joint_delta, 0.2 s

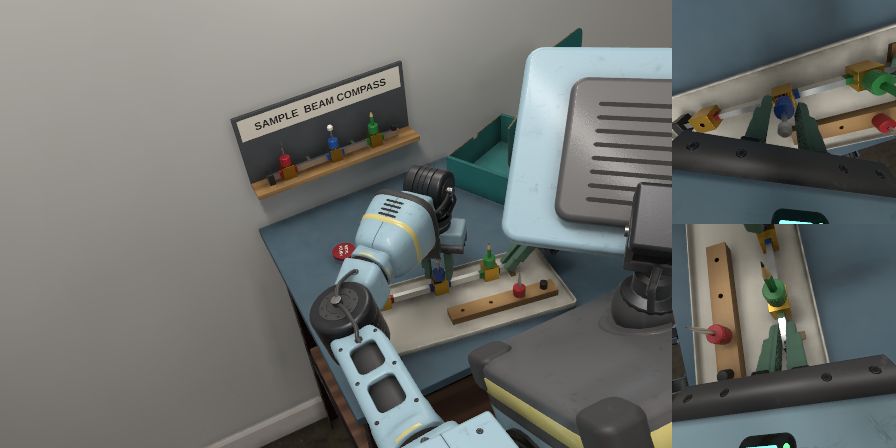R joints 105 46 -79 94 -77 57 -41, 576 -138 30, 12 63 -77, 98 -18 1, 7. L joints 116 4 -79 62 -100 96 17, 602 6 56, 0 -2 -100, -64 -77 1, 29. Torso joints 335. Base. Camera -177 389 898, 76 -20 -62, -38 -91 -17

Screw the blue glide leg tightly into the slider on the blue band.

R500500500500501501498493 L494497511497489508768500 B500500500
